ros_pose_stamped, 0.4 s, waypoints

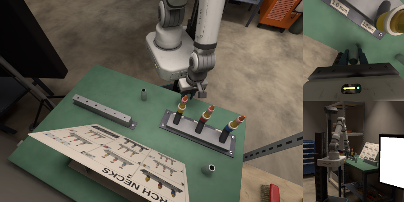R 101 359 57, 0 -1 -100, 99 -11 0, 29. Base. Camera 384 658 609, -18 -51 -84, -95 32 1
pose: {position: {x: 0.1008, y: 0.3593, z: 0.0570}, orientation: {x: 0.746, y: 0.666, z: -0.002, w: 0.005}}
gripper: {position: 0.0291}
base: {forward: 0.0000, left: 0.0000, turn_left: 0.000}

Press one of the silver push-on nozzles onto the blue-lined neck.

pose: {position: {x: 0.0735, y: 0.4308, z: 0.2022}, orientation: {x: 0.724, y: 0.689, z: -0.003, w: 0.003}}
gripper: {position: 0.0000}
base: {forward: 0.0000, left: 0.0000, turn_left: -0.001}
